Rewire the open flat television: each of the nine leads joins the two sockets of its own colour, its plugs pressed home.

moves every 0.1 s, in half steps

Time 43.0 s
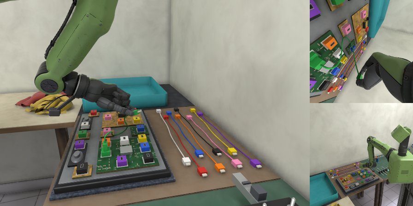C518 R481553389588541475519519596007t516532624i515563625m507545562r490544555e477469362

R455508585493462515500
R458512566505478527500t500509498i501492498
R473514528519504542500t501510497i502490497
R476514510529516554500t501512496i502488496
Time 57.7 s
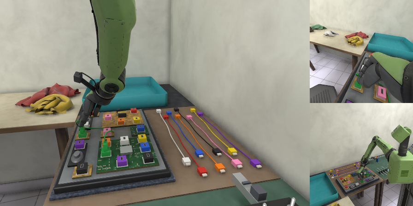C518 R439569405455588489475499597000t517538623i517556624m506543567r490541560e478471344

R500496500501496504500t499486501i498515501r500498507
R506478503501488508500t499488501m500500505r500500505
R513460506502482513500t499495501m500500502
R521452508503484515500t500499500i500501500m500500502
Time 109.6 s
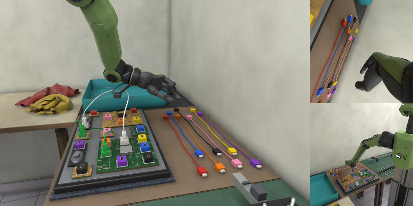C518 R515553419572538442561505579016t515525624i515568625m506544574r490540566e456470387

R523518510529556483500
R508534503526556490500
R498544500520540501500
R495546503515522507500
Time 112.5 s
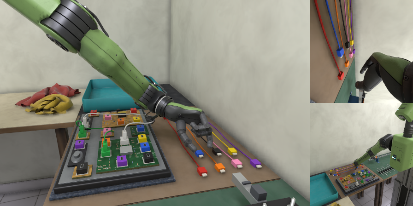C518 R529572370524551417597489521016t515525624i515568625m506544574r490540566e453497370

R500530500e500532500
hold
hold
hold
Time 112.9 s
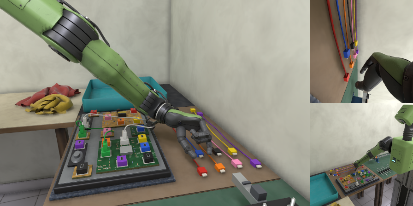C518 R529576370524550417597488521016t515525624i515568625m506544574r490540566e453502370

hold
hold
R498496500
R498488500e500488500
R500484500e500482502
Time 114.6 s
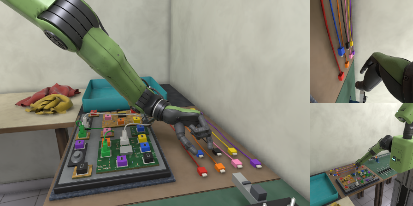C518 R529572369532551420595484528016t515525624i515568625m506544574r490540566e456495363

hold
hold
hold
hold
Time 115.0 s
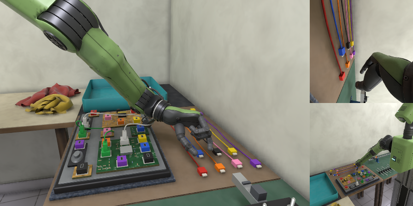C518 R529572369532552421595485528016t515525624i515568625m506544574r490540566e456495363

R500512500501500504500
R500526500505500509500
R500538500506502511500
R502544500506504513500
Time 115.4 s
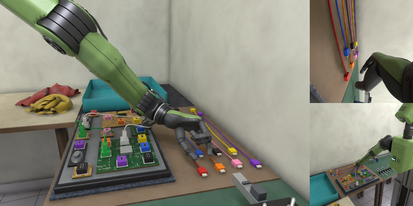C518 R529576369530555422595488528016t515525624i515568625m506544574r490540566e454498365

R500544500506504513500
R500538500506504511500
R500530498506502509500
R502520500505502507500
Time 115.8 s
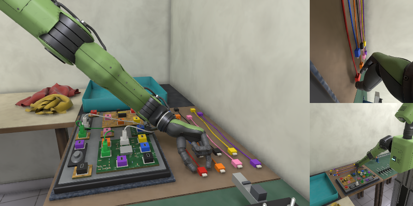C518 R529585369522561423597496524016t515525624i515568625m506544574r490540566e450503373

R502510500
hold
R500502498500500500500
Rt502504500i500496500
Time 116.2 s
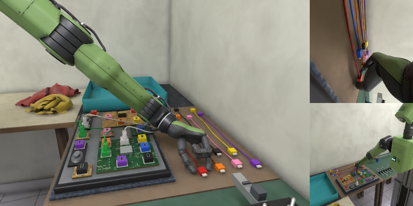C518 R529587369520562425597498524016t514525624i515568625m506544574r490540566e449504376

Rt502511500i501489500
Rt502507499i501493499m500500499r500500499
Rt502515496i502485495m500500497r500500497
R498502500t503520494i503480493
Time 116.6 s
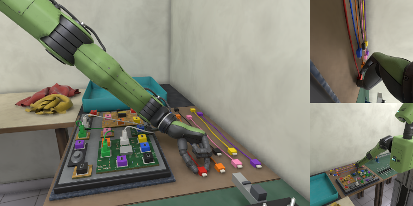C518 R529587369520562424597498524006t514531624i515561625m507544572r490540564e449504375

Rt503519494i503482494m500500497r500500497
Rm500500497r500500497
Rm500500497
Rm500500497r500500497
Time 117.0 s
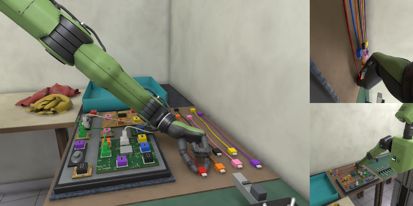C518 R529587369520562424597498524005t514532624i515562625m507544569r490540561e449504375

R500498500500502500500
R501478506497514493500m500500497r500501497
R502452514494528487500t502515495i502485495m500500497
R496428526494542479500t502517494i502483494m500500497r500501498
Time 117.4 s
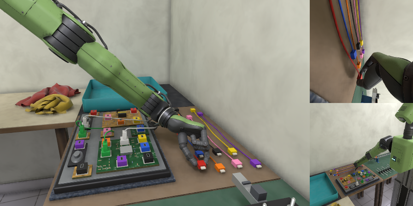C518 R529583370516560422599493515006t514532624i515562625m507544566r490541558e449503378

R490412533499552469500t502518494i503482494m500500497r500501498
R482414544509556461500m500501498r500501499
R481418551516560456500r500501499
R475426573523556451500
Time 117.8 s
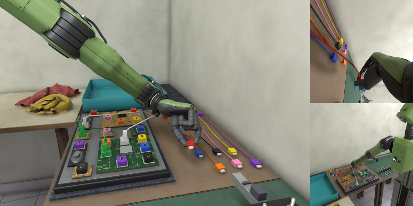C518 R520568374512560421591462485006t514532624i516562625m507545563r490542556e451501378

R509508506500500502500
R526520492491494517500
hold
R497506540510520504500
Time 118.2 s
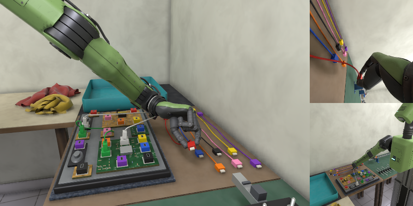C518 R522570374518559421593464494006t514532624i516562625m507545563r490542556e453500371

hold
hold
hold
hold
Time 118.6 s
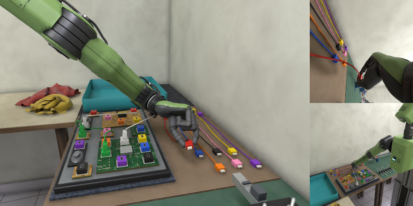C518 R521570374516560421593464491006t514532624i516562625m507545563r490542556e452501374

hold
hold
hold
hold
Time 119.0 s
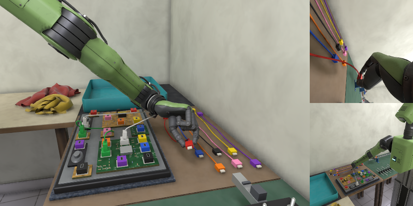C518 R521570374516559421593463491006t514532624i516562625m507545563r490542556e452501374

R499496508493504507500
R488490510483496515500
R479486515473498524500
R470484519468502533500t502515495i502485494r500501500
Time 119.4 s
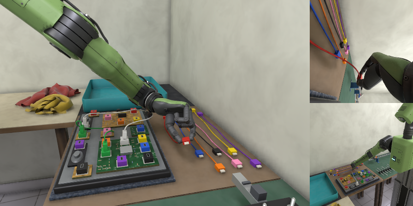C518 R518567376513549414597475500006t514532624i516562625m507545563r490542556e453500373

R465480524463502540500t502509498i501490497
R463474524458500543500t502507498i501492497
R461470524458500545500i501492498
R463468524459498546500
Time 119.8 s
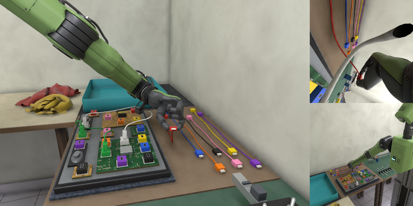C518 R510561381501523403600508503007t515531624i515562625m507545563r490543556e451501379

R468472521466498543500t501509498
R475476518474500534500
R484482511482500521500
R491488506490500512500
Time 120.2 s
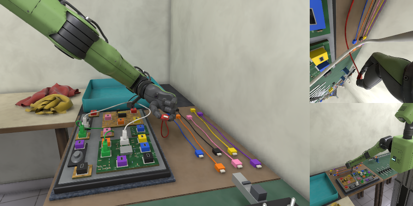C518 R505556384499507400596529501007t515532624i515562626m507545563r490543556e451501382

R496496501495500507500
hold
hold
hold
R502490502495496503500
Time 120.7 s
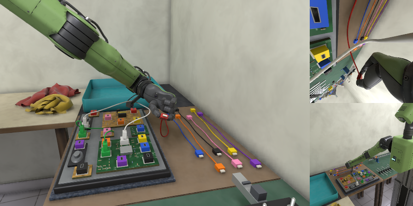C518 R505555384499505400595532500007t515532624i515562626m507545563r490543556e451501382

R502480502490492508500t500508498
R501472504486490512500
R503466507484484511500
R510454524489468506500
